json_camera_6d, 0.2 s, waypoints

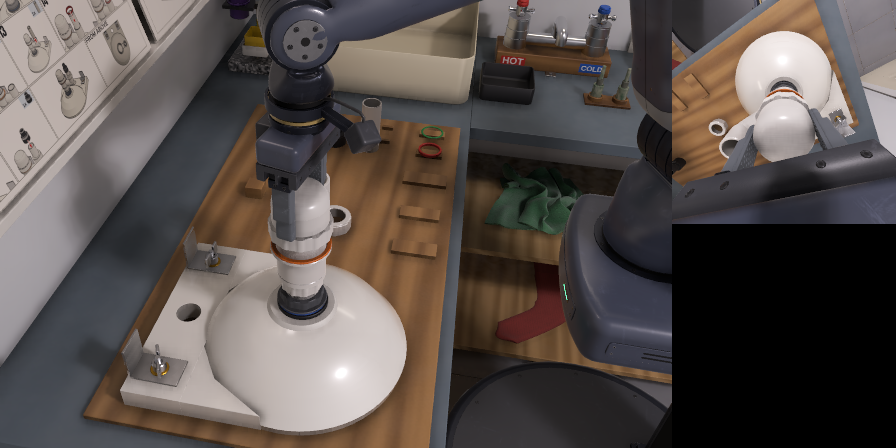R -40 -15 761, -2 76 65, -40 59 -70, 66. Base. Camera 1494, 2 -76 -65
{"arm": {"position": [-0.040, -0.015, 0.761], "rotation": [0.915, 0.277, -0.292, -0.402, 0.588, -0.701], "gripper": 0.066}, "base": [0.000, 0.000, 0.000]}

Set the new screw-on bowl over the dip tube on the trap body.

{"arm": {"position": [-0.040, -0.009, 0.766], "rotation": [0.914, 0.275, -0.298, -0.406, 0.590, -0.698], "gripper": 0.059}, "base": [0.000, 0.000, 0.000]}
